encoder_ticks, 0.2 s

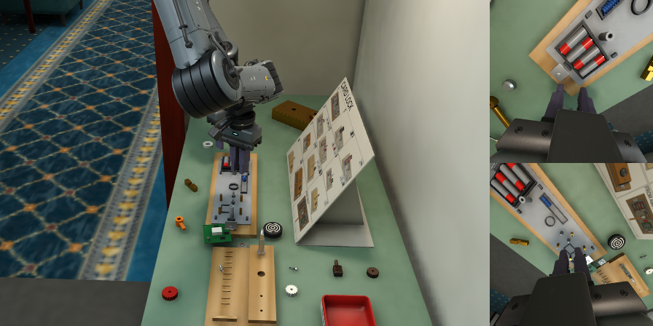R joints 23 39 -79 106 -62 -56 77, 209 -145 131, -1 0 -100, 87 -50 0, 14. L joints -4 28 -63 96 -24 -67 37, 160 84 65, 0 0 -100, -78 -62 0, 28. Torso joints 742. Base. Camera 230 -1237 849, -1 84 -54, 100 2 2
2311,2490,1149,3259,1343,1416,2928,14,2007,2365,1333,3140,1775,1281,2465,28,742,0,0,2048

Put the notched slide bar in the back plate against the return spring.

2311,2492,1148,3260,1344,1416,2927,14,2007,2364,1331,3139,1776,1281,2465,28,742,-1,-2,2048
